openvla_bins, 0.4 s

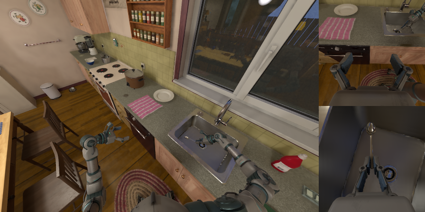R 346 325 965, -52 41 75, 47 -60 65, 8. L -241 185 739, 64 -4 77, 67 51 -54, 96. Base. Head -9 44. Camera 1105, 0 -72 -69

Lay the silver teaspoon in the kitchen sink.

127 164 162 128 128 128 0 128 128 128 128 128 128 255 128 128 128 128 128
